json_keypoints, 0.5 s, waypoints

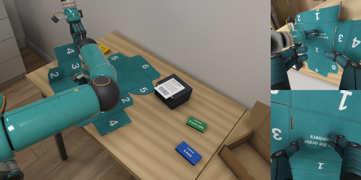R 509 18 19, 1 1 -100, -15 99 1, 72, tips 0 -45 145, 12 44 146, -12 44 146. L 538 143 183, -6 -46 -88, 13 87 -47, 39, tips 0 28 129, 12 -28 130, -12 -28 130. Base. Camera 168 -622 768, 48 51 -71, 78 -62 8
{"right": {"points": [508.2, 16.4, 139.0, 516.1, -27.6, 18.5, 502.0, 63.3, 19.5], "thumb": [0.0, -45.1, 145.4], "index": [11.5, 44.3, 146.5], "middle": [-11.5, 43.8, 146.4]}, "left": {"points": [545.0, 199.1, 288.9, 542.1, 169.0, 169.1, 534.5, 117.6, 196.6], "thumb": [0.0, 28.4, 129.4], "index": [11.5, -27.6, 130.2], "middle": [-11.5, -27.6, 130.2]}, "base": [0.0, 0.0, 0.000]}

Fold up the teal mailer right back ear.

{"right": {"points": [516.7, -3.6, 172.7, 522.9, -34.6, 51.8, 511.7, 34.0, 53.6], "thumb": [0.0, -33.1, 131.8], "index": [11.5, 33.3, 132.5], "middle": [-11.5, 31.1, 130.8]}, "left": {"points": [529.9, 138.1, 282.3, 535.8, 151.7, 156.2, 514.0, 73.2, 174.3], "thumb": [0.0, 40.3, 141.4], "index": [11.5, -43.2, 146.2], "middle": [-11.5, -43.2, 146.2]}, "base": [0.2, 0.1, 0.000]}
